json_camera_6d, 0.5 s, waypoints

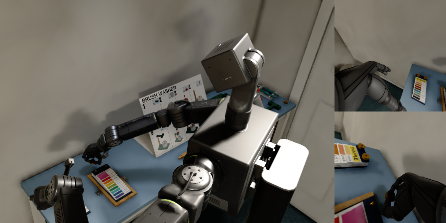R -331 228 1522, -9 81 58, -96 -22 17, 10, tips 14 23 91, 15 53 92, 5 37 53, -8 36 47, -19 35 43. L -338 250 1029, 7 34 94, 99 -9 -5, 81, tips 12 11 103, 20 -89 104, 5 -90 106, -8 -34 55, -18 -33 50. Base. Camera 1157, 8 -81 -58
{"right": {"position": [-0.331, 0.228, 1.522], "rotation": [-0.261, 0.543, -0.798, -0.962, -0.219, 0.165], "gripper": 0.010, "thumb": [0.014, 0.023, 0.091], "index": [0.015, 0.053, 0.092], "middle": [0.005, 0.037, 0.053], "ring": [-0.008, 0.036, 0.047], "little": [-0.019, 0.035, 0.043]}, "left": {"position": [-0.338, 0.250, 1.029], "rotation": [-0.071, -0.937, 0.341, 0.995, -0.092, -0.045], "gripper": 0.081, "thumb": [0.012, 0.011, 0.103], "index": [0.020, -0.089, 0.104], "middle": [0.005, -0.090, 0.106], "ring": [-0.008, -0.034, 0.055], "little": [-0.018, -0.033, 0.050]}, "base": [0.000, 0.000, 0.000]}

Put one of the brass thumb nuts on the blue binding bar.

{"right": {"position": [-0.324, 0.236, 1.515], "rotation": [-0.261, 0.543, -0.798, -0.962, -0.219, 0.166], "gripper": 0.000, "thumb": [0.014, 0.027, 0.089], "index": [0.016, 0.047, 0.089], "middle": [0.005, 0.037, 0.054], "ring": [-0.008, 0.036, 0.047], "little": [-0.018, 0.035, 0.043]}, "left": {"position": [-0.338, 0.249, 1.029], "rotation": [-0.071, -0.937, 0.342, 0.995, -0.092, -0.045], "gripper": 0.081, "thumb": [0.012, 0.010, 0.103], "index": [0.020, -0.089, 0.105], "middle": [0.005, -0.090, 0.106], "ring": [-0.008, -0.034, 0.055], "little": [-0.018, -0.033, 0.050]}, "base": [0.000, 0.000, 0.000]}
